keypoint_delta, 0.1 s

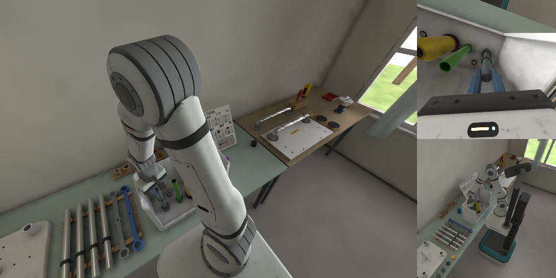R -225 635 318, 0 100 0, -60 0 -80, 20. Base. Head -32 45. Camera 848, 0 71 71, 100 0 0

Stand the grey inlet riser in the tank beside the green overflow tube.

R500505500490500481509500519 B500500500 E501500
